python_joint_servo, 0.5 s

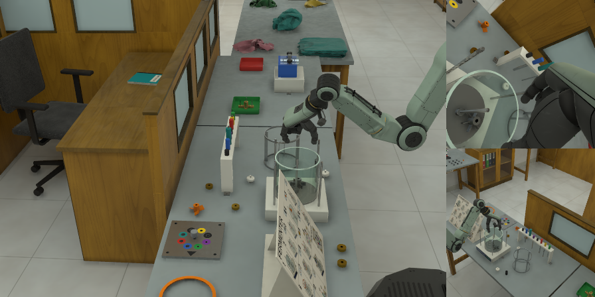R joints -14 18 112 -31 -107 5, 588 24 260, -20 -32 -93, 96 -24 -13, 49, tips 20 11 149, 20 107 150, 8 52 90, -14 48 80. Torso joints 749. Base. Camera 627 1683 1151, 12 -86 -49, -99 -13 -3
arm.servo_j([-0.246, 0.308, 1.955, -0.533, -1.861, 0.083])
arm.gripper.move(0.049)
arm.move_thumb(0.020, 0.011, 0.149)
arm.move_index(0.020, 0.107, 0.150)
arm.move_middle(0.008, 0.052, 0.090)
arm.move_ring(-0.014, 0.048, 0.080)
torso.move(0.749)
base.move(0.000, 0.000, 0.000)

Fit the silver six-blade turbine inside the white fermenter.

arm.servo_j([-0.317, 0.342, 1.782, -0.707, -1.881, 0.153])
arm.gripper.move(0.040)
arm.move_thumb(0.020, 0.018, 0.149)
arm.move_index(0.020, 0.100, 0.150)
